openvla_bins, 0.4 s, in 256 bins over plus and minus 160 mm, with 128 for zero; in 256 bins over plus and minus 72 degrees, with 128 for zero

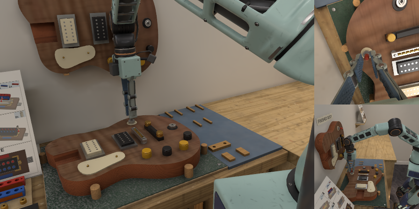R -87 20 830, 5 93 36, 45 30 -84, 21. Base. Camera 412, -5 -93 -36

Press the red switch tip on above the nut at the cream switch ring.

128 128 129 128 128 128 13 128 128 128
